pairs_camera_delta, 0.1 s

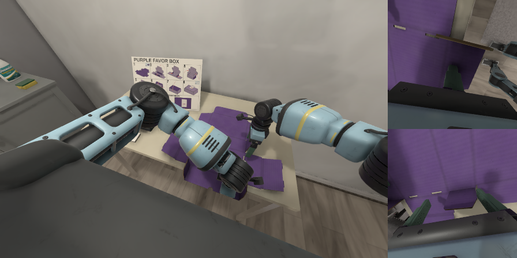R 264 77 621, -4 72 69, 34 -64 69, 110. L 137 222 543, 9 46 88, -34 85 -41, 0. Base. Head 20 50. Camera 573, 0 -64 -76

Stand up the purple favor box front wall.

R: position x=-3 y=+1 z=-11 rotation rx=-0.4 ry=-0.3 rz=+0.1 grip=-1 | L: position x=+0 y=+7 z=+8 rotation rx=-0.4 ry=-0.2 rz=-0.2 | base forward=+0 left=+0 turn_left=+0.0
